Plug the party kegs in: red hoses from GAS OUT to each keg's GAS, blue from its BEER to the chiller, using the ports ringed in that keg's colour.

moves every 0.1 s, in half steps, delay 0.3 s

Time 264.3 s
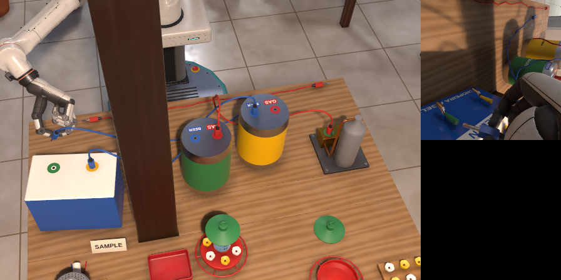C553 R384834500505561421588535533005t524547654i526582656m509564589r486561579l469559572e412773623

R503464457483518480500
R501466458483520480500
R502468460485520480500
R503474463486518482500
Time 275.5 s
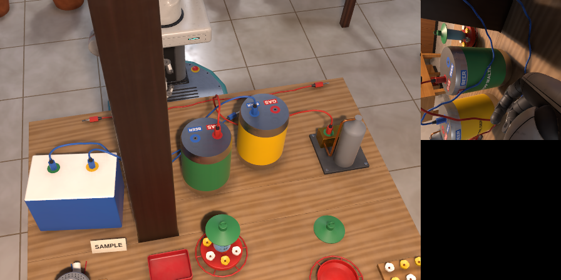C553 R475832566599490496504573432018t525539655i524594657m509562605r485557594l470556584e438737652

R547530542471482522500
R546530538471482522500
R542532533471480522500
R540534527474478523500
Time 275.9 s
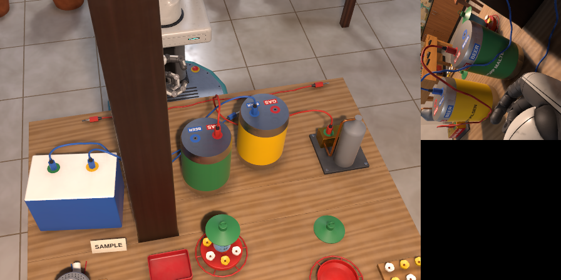C553 R487839577599506510505554416018t525539655i524594657m509562605r485557594l470556584e442735654

R538536521474478525500
R535534516476478523500
R520520508485488513500
hold
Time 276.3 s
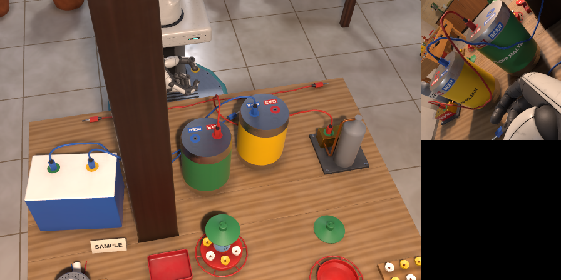C553 R496847584594527522511537408018t525539655i524594657m509562605r485557594l470556584e445735654

R499498503501500502500
hold
hold
hold
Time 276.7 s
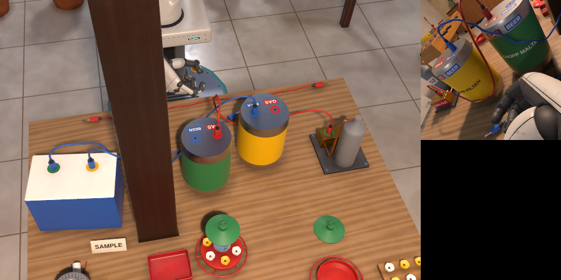C553 R499852586589537526516529406018t525539655i524594657m509562605r485557594l470556584e447735653

hold
R498500501
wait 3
R513514502490490509500
R527530500480478521500
R532536496477474526500
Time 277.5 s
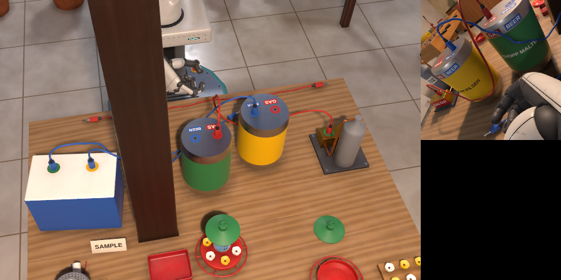C553 R499852586589537527516530406018t525539655i524594657m509562605r485557594l470556584e447735653

R531536492477474526500
R531534486476476524500
R532534481474476525500
R532534477474476525500
